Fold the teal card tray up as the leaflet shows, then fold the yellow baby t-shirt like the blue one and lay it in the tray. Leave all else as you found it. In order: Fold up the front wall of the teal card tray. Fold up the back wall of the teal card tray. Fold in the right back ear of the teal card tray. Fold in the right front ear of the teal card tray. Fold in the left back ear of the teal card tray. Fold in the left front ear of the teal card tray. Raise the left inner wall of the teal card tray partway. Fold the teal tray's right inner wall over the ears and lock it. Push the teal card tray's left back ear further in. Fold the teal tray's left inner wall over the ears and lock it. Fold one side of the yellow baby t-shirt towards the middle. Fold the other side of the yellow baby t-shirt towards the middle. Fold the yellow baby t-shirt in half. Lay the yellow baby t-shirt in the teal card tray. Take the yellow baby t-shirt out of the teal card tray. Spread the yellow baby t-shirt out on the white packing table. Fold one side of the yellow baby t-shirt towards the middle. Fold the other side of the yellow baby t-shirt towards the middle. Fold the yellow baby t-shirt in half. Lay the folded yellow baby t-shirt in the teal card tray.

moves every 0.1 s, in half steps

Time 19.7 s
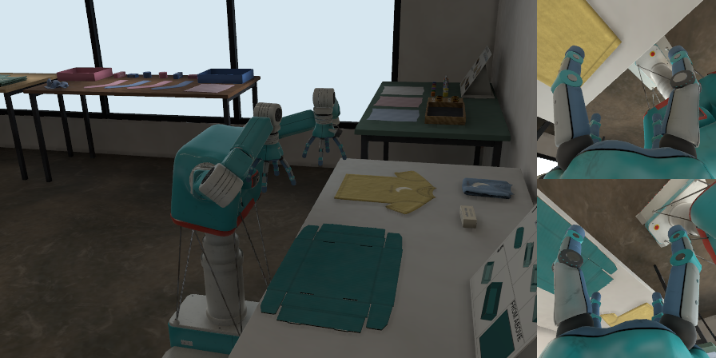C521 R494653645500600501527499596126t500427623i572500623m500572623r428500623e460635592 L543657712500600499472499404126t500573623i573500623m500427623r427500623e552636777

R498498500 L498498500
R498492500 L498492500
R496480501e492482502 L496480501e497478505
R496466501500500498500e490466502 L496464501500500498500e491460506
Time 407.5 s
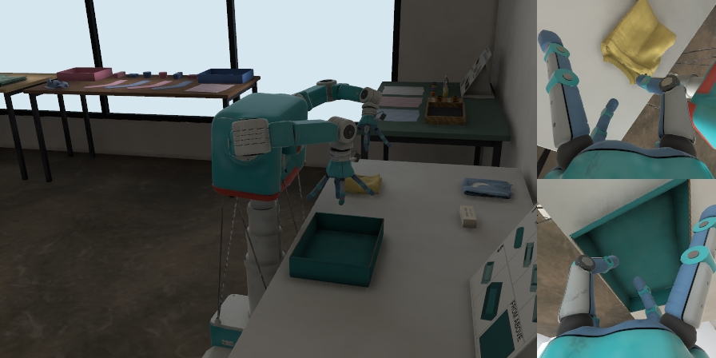C521 R547660624500600500504500400030t500478622i597500608m500521622r407500612e485600587 L592668767484582445477442422040t500526623i592500612m500473623r404500608e562629858

R524500580500510500500t500504499i499500501m500493498r497500498
R527500582500510498500t500497502i502500498m500504502r497500497
R525502582500508498500t500498501r497500497
R525502582502508500500r498500498e574492531
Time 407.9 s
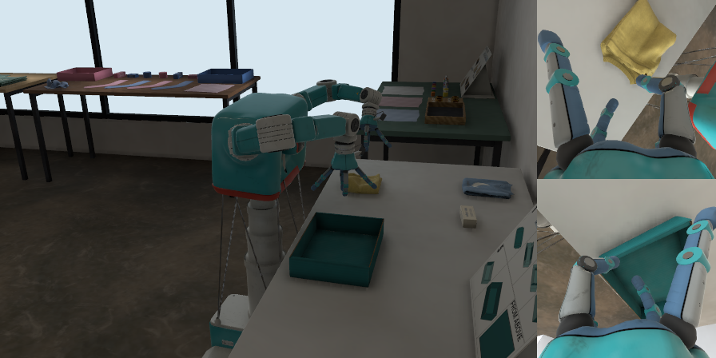C521 R552661641500600499497499400031t500477623i594500611m500521622r405500610e501600591 L592668767484582445477442422040t500526623i592500612m500473623r404500608e562629858

R527502582502510500500i503500497e573490537
R526504580500510500500e575494543
R526506580500510500500i502500498m500501500e573498546
R526506580500510500500e570498550
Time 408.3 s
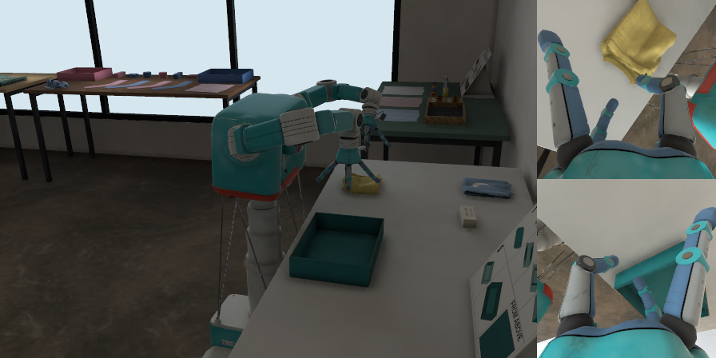C521 R557662657499600500491500400033t500476623i594500611m500523623r404500609e517598600 L592668767484582445477442421040t500526623i592500612m500473623r404500608e562629858

R526506580500508498500e567498555
R524506580500508498500e562498559
R524506580502510500500i502500498
R527508582502510500500
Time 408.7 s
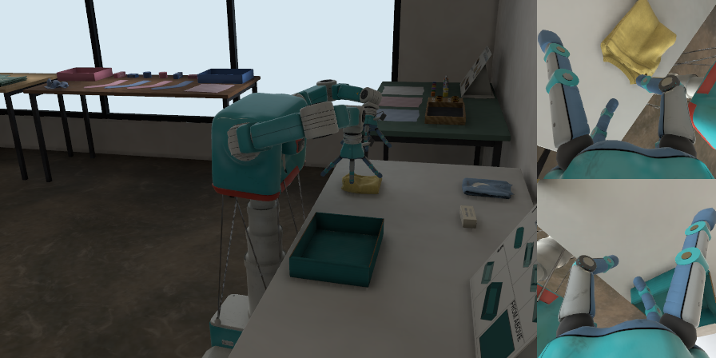C521 R564664676499600500483500402034t500476623i593500612m500524623r404500609e531598613 L592668767484582445477442422040t500526623i592500612m500473623r404500608e562629858

R527510582501510498500
R526510580501508498500i502500498
R526512578504506499500
R526516578506506499500i504500496
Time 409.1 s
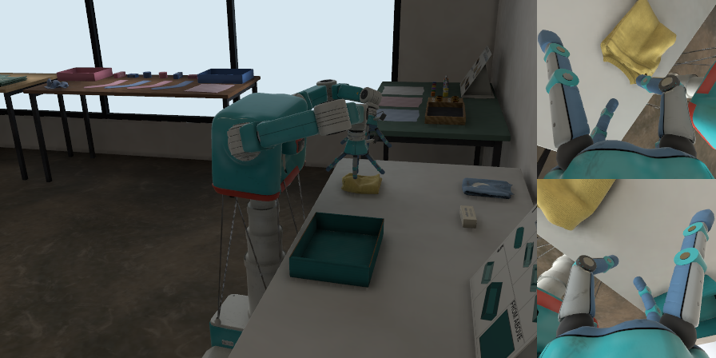C521 R570667694500600501477501403034t500476623i592500613m500524623r404500609e541600628 L592668767484582445477442421040t500526623i592500612m500473623r404500608e562629858

R525524576505506497500
R524530572505504497500e527518559
R520542565506504499500
R516550556506504499500
